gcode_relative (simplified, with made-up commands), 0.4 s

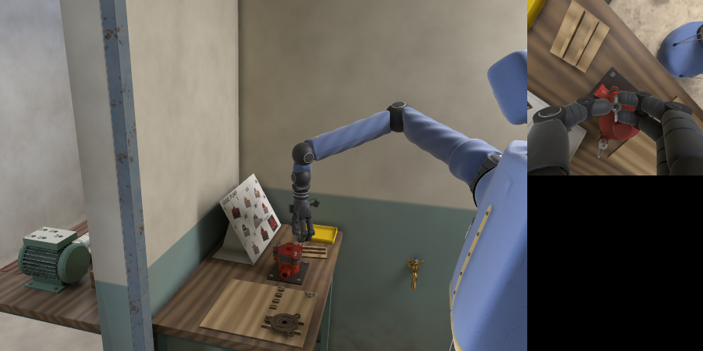R 711 -438 129, -4 3 -100, -69 72 5, 7, tips 0 -17 159, 15 12 160, -15 13 160. Base. Camera 295 1045 882, 35 -89 -30, -93 -37 1

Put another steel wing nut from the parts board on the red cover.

G91 G1 X0.1 Y0.3 Z-9.0 A0.0 B0.0 C0.0 S0.0
